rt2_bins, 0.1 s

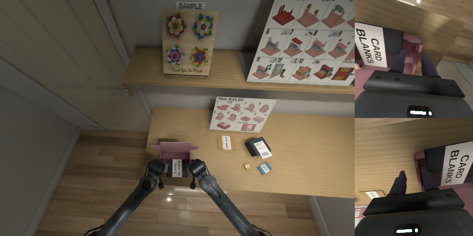R 280 -98 116, 6 -2 -100, 0 100 -2, 42. L 281 102 116, 6 1 -100, 0 100 1, 42. Base. Head 0 63. Camera 223 0 946, 45 0 -89, 0 -100 0

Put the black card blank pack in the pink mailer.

0 128 128 128 128 128 128 134 128 128 128 128 128 128 135 128 135 127 128 128
